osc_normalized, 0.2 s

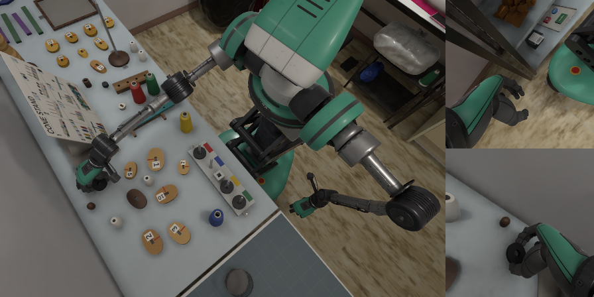R 769 -180 774, 1 0 -100, 99 -11 1, 47, tips 15 12 124, 24 74 125, 6 74 125, -10 40 65, -21 39 59. L 118 364 539, -33 8 -94, -91 25 34, 30, tips 15 -24 124, 24 -69 125, 7 -69 126, -10 -40 66, -22 -39 59. Base. Camera 617 266 1698, -31 -28 -91, -78 62 7

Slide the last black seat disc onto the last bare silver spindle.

[-0.037, 0.021, 0.121, 0.009, -0.008, 0.056, 0.35, 0.000, 0.024, -0.007, 0.000, -0.011, -0.001, 0.000, -0.012, -0.006, 0.000, 0.000, -0.006, 0.006, 0.000, -0.009, 0.000, 0.000, 0.000, 0.000, 0.000, 0.000, 0.36, 0.000, 0.000, 0.000, 0.000, 0.000, 0.000, 0.000, 0.000, 0.000, 0.000, 0.000, 0.000, 0.000, 0.000, 0.000, 0.000, 0.000, 0.000]
